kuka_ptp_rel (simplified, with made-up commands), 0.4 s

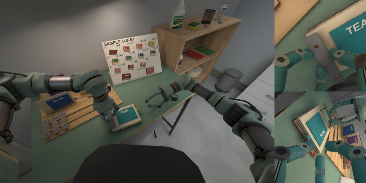R joints 61 31 -70 70 -71 93 117, 480 -37 76, -40 85 -33, 67 52 53, 22, tips 0 -19 147, 16 9 147, -16 9 147. L joints 83 44 -91 126 -130 104 -15, 394 170 57, -1 -4 -100, 44 -90 3, 29, tips 0 25 147, 18 -10 146, -19 -11 147. Torso joints 403. Base. Camera 107 5 558, 68 4 -73, 5 -100 0

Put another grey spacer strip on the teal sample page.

L: PTP_REL {A1 -1.02, A2 -0.06, A3 -0.48, A4 -0.34, A5 -0.90, A6 -0.79, A7 0.19}
L: GRIP(14.4)
